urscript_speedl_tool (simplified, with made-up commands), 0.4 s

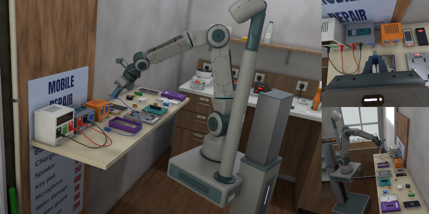R -170 467 1450, -51 84 20, 38 1 93, 16. Camera 1548, 4 33 94, 99 -12 0

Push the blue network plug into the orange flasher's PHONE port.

speedl(in_tool([-0.048, 0.187, 0.126, -0.01, -0.19, 0.00]), a=5)
rq_move(255)
